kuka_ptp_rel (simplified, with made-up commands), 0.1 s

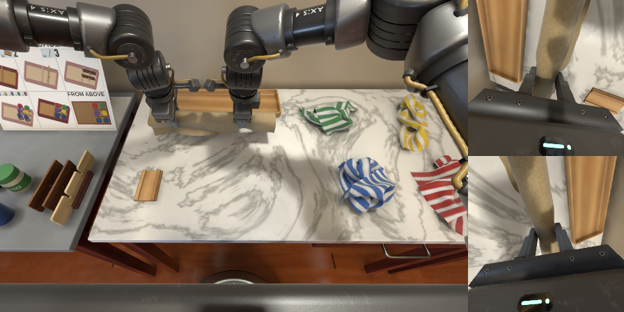R joints 106 0 -115 86 -65 -1 -93, 598 -22 931, 31 0 -95, 95 -1 31, 35. L joints 107 23 -117 101 -63 -6 76, 599 180 931, 32 -1 -95, -95 0 -32, 37. Torso joints 707. Base. Head 0 54. Camera 123 0 1392, 58 0 -81, 0 -100 0

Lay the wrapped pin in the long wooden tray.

R: PTP_REL {A1 0.07, A2 0.04, A3 0.06, A4 0.24, A5 -0.06, A6 -0.08, A7 0.17}
R: GRIP(31.8)
L: PTP_REL {A1 0.07, A2 0.05, A3 0.03, A4 0.23, A5 -0.05, A6 -0.08, A7 0.16}
L: GRIP(33.5)
SET_base({forward 3.6, left 0.0, turn_left 0.00})
